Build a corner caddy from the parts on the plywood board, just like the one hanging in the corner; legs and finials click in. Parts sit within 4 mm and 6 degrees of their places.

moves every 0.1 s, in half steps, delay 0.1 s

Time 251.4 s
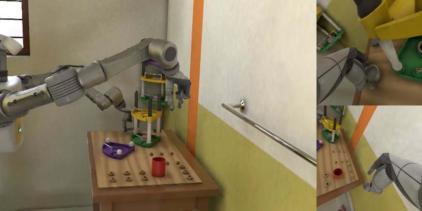C513 R515588611500600500563500578017t515527634i517575635m507547580r489543571e424563558 L463665797500600500425500434051t513483634i526415636m507416636r489456565e363595817

L500466500t500496499i499502499m500502499r500499500e504480498
L498462500t500497500i499501500r500500502
L498460498m500501500r500500503
L498462498500498500500t500494500i500502500m500502500
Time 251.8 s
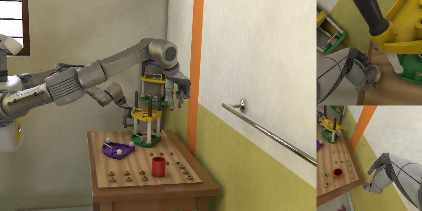C513 R515588611500600500563500578017t515527634i517575635m507547580r489543571e424563558 L463659797500600500425500434053t513485634i526415635m507416635r489455564e363591817

L500458498t500492500i500503500
L500452498500498500500t500493499m500503499r500500499
L500436498502498500500t500495499
L500406496500494500500t500496499i500502499m500502499
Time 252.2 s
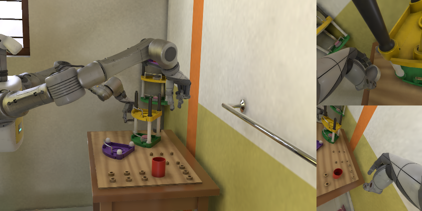C513 R515588611500600500563500578017t515527634i517575635m507547580r489543571e424563558 L464650796500600500426500433052t513484634i526415636m507416636r489455566e362588817

L501374494500492500500t500497500i500502500m500502500r500500501e511450487
L503358492500492502500t500497500r500500502e516444482
L505358487500492502500t500494500i500503500m500503500r500500501e522448480
L508360481500492500500t500493499r500500499e530450475
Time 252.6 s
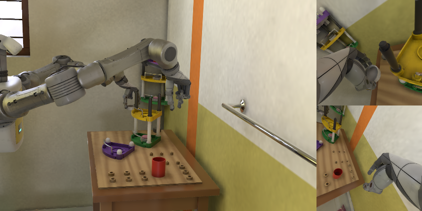C513 R515588611500600500563500578017t515527634i517575635m507547580r489543571e424563558 L464627796500600500429500430053t513484634i526415636m507416635r489455566e363578815

L510360477500490500500t500495499e541450468
L519366464502490500500t500496500i499502500m500502500e553454461
L527380447502490502500t500497500i499501500r500500501e568454449
L541426422500490502500t500497500m500501500r500500502e583466440
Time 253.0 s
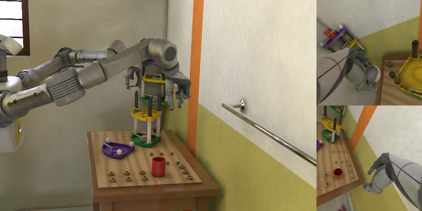C513 R515588611500600500563500578017t515527634i517575635m507547580r489543571e424563558 L467599791501600500434500425052t513484634i526415636m507416636r489455565e369568809

L553480403500490500500e588486437
L557538400502492500500r500501502
L553574407502492500500m500501499
L543600422500492500500
